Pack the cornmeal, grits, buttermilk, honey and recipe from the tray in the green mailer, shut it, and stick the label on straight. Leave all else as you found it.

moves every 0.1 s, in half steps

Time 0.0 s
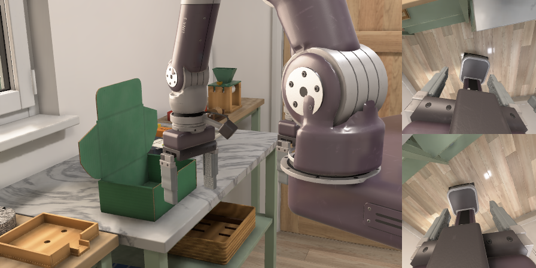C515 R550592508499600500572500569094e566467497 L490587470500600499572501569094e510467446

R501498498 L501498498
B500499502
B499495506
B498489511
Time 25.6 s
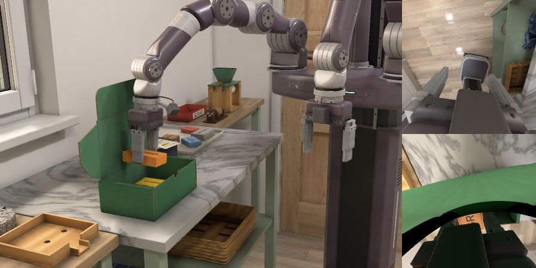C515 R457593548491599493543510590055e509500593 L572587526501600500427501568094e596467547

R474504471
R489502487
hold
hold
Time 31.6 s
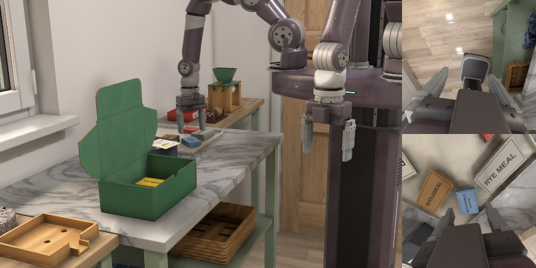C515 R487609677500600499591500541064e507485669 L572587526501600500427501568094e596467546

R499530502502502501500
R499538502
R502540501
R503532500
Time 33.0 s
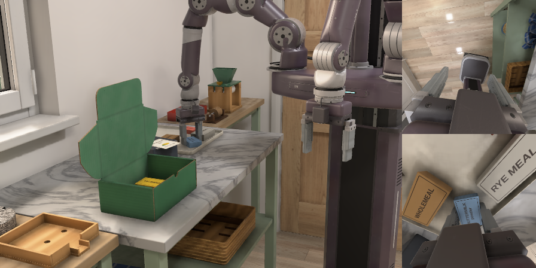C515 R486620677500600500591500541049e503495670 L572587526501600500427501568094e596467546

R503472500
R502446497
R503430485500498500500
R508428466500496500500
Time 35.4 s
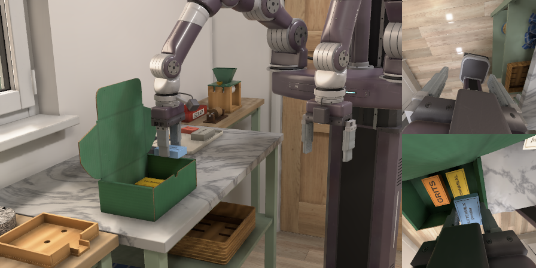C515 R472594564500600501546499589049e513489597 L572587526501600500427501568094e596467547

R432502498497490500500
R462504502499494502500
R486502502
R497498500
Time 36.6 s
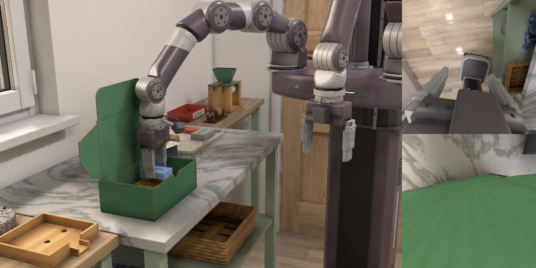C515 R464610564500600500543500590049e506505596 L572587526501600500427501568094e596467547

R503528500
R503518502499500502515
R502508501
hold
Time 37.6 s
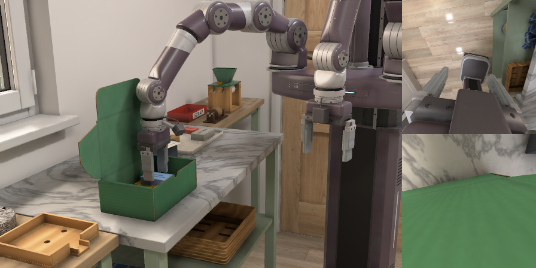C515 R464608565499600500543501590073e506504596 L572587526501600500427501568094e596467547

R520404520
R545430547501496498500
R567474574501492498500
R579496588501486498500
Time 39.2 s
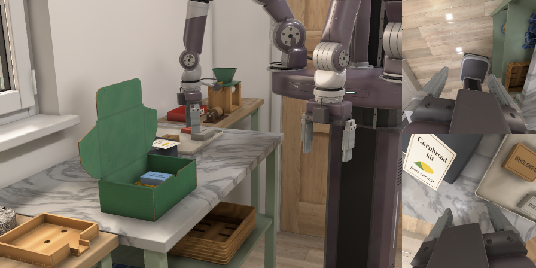C515 R488598645500600499477501597082e510475645 L572587526501600500427501568094e596467546

R495504618502468501500
R494506620502468501500
R494506620503470500500
R496506621503470500500
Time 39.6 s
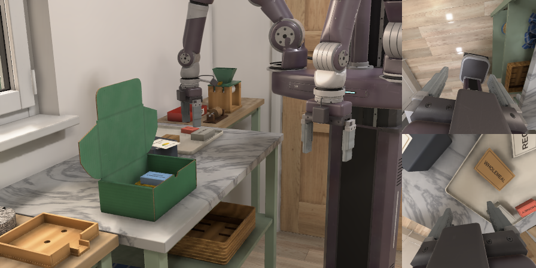C515 R487599670500600499455501589082e511477662 L572587526501600500427501568094e596467546

R494504620502468501500
R495504622502468501500
R496504621502470501500
R496506621502470501500
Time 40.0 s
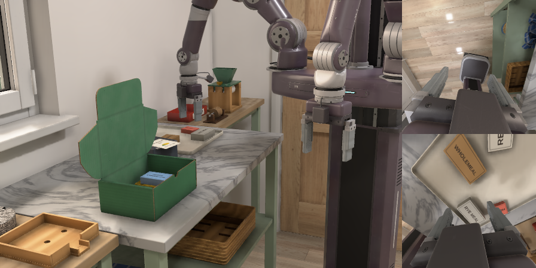C515 R486601696500600498436501577082e514482678 L572587526501600500427501568094e596467546

R494506620503468500500
R495512608503472500500
R497520589502476501500
R500526554
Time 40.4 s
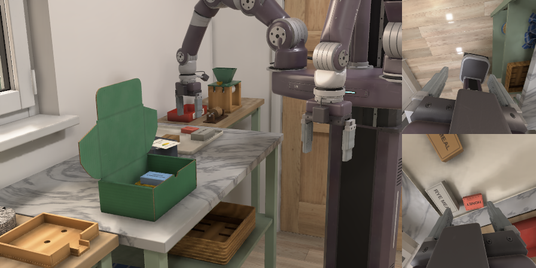C515 R485604718501600499421501562082e515491690 L572587526501600500427501568094e596467546

R501526523
R500516503
R501506498502498501500
hold
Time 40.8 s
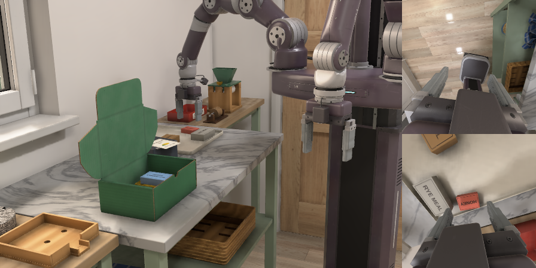C515 R484607721500600499420501560082e515495692 L572587526501600500427501568094e596467546

hold
hold
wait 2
R502498497
hold
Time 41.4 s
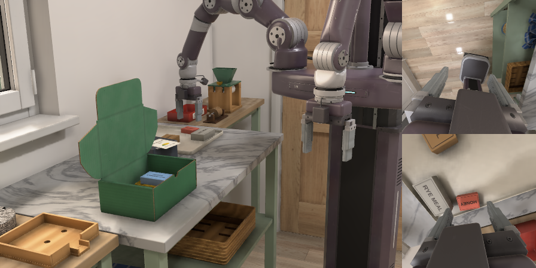C515 R485608721500600499420500560082e515495692 L572587526501600500427501568094e596467546

hold
hold
R503514500500500500491
R504532498
R504544498
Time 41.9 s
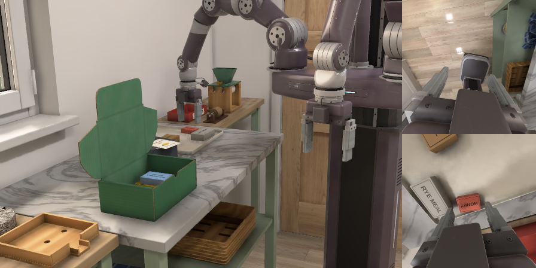C515 R485611720500600499420501560073e514497693 L572587526501600500427501568094e596467546

R503544500502500501500
R503534500
R503522500
R503510500
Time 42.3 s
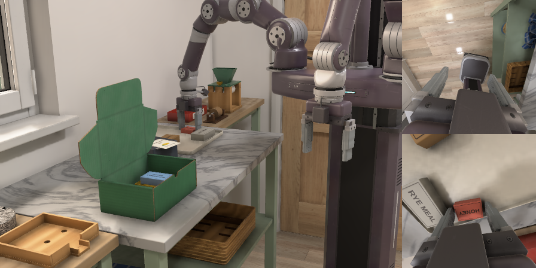C515 R485619721500600500420500560073e513504694 L572587526501600500427501568094e596467546

hold
hold
R500496500500500500484
hold
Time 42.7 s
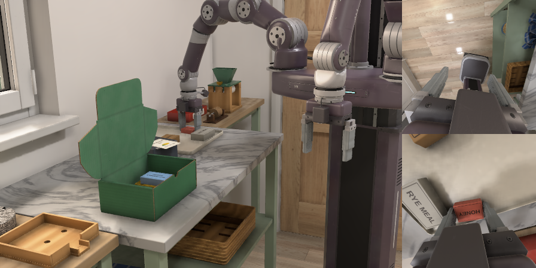C515 R485620721500600500420500560060e513504694 L572587526501600500427501568094e596467546

R501498498
hold
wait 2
R503472500
R502446497
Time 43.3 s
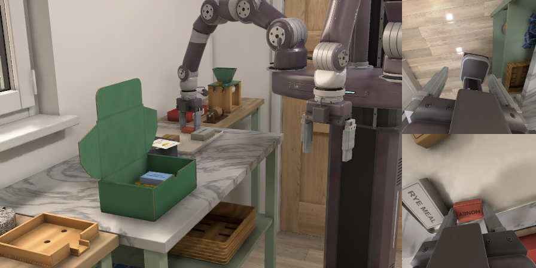C515 R485618721500600500420500560060e513502694 L572587526501600500427501568094e596467546

R503428485500502500500
R503426465500508500500
R506448428498516499500
R508474397497524500500
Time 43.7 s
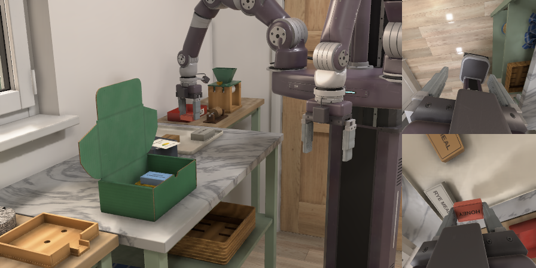C515 R485604712500600500424500565060e515489687 L573587526501600500427501568094e596467546

R509486383497528500500e483460445 Le502500501
R510490378496528499500
R509492380496528499500
R510492381496528499500
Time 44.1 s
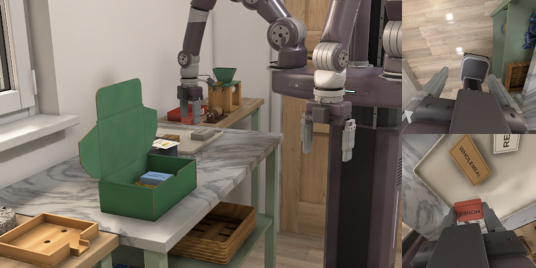C515 R486602687499600498439501579060e511481674 L572587526501600500427501568094e596467546

R510492381497528500500
R510492378497528500500
R510492381496528499500
R510490381494528501500
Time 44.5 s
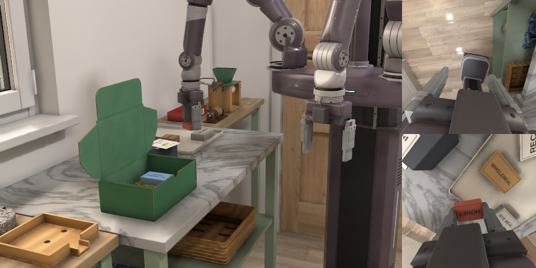C515 R488601661499600497456502590060e509477657 L572587526501600500427501568094e596467547

R509490380496528502500
R509490383497528500500
R507490382496528499500
R507490379494528501500
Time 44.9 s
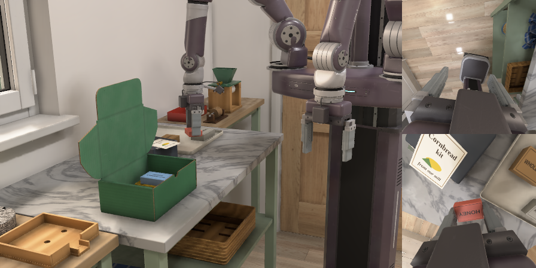C515 R489600635497600496476503597060e508475638 L572587526501600500427501568094e596467547

R506488380494528501500
R506486380494528501500
R504484379497528500500
R497482382497528500500
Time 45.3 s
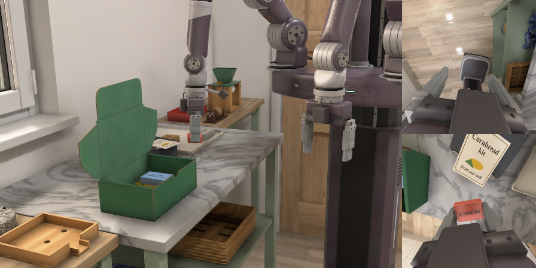C515 R490598609495600494497505600060e510473619 L572587526501600500427501568094e596467547

R484480379494528501500
R471480380494528501500
R461484384496528502500
R450490389496528502500
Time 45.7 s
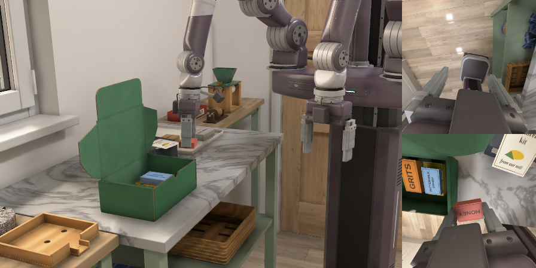C515 R485594584493600493518508598060e514475606 L572587526501600500427501568094e596467547

R441494395494526501500
R430498399494526501500
R424498405496524502500
R421498408496520502500
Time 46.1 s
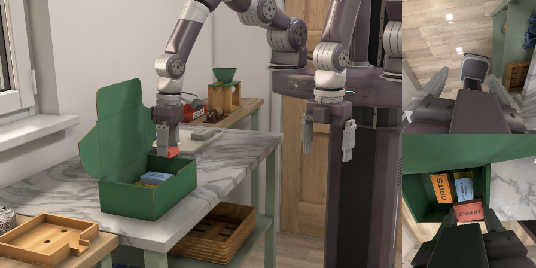C515 R470594563492599493536509593060e512486597 L572587526501600500427501568094e596467547

R425498416497514500500
R433500426499508502500
R452502450498504503500
R473504473
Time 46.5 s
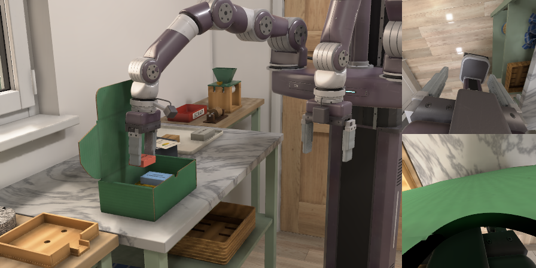C515 R457594547492599493543510590060e508504592 L572587526501600500427501568094e597467547

R490502490
hold
hold
hold
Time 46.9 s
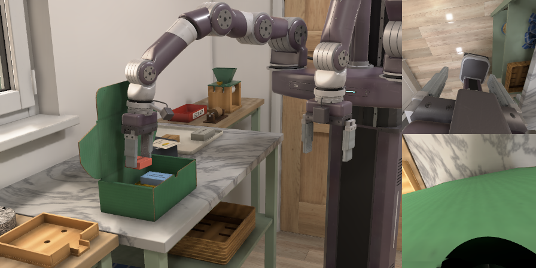C515 R455595546491599492543511590060e508507591 L572587526501600500427501568094e597467547

hold
hold
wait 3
R503524502
R503552502501500498500
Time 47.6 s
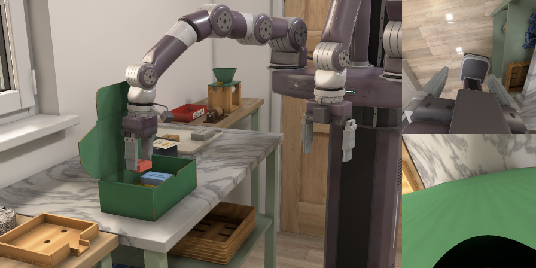C515 R455598546491599492543511590060e507508591 L572587526501600500427501568094e596467547

R503570502
R503570502501500498500
R503552502
R503530502500500500515
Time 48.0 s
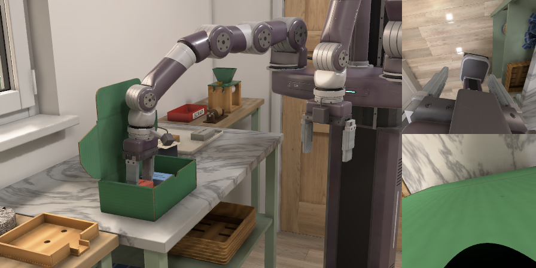C515 R455612546493600494543509590060e507522590 L572587526501600500427501568094e597467547

R503512502
hold
hold
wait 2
R502468501
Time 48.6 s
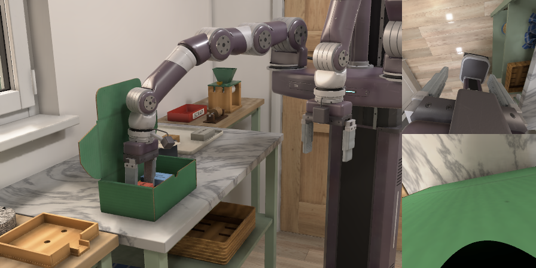C515 R455613546492599493543509590075e507524590 L572587526501600500427501568094e596467547

R505436504499500502505
R514412515
R529406531500498500500
R555434557501496498500
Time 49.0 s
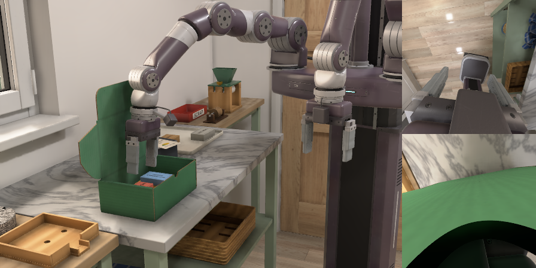C515 R458597549491599492542510590080e508503592 L572587526501600500427501568094e596467547

R576472583501492498500
R585492594504486498500
R586496600504482498500
R580498603504478498500
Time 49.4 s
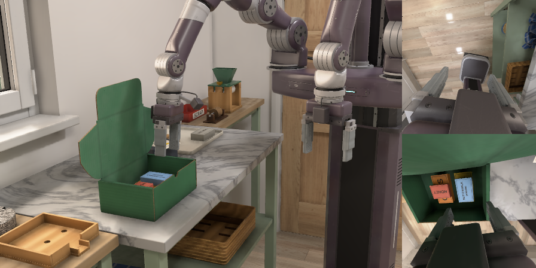C515 R474593568492599493534510594080e513482599 L572587526501600500427501568094e596467547

R573498608504476498500
R562498612504474498500
R550498618504474498500
R530498621505474496500
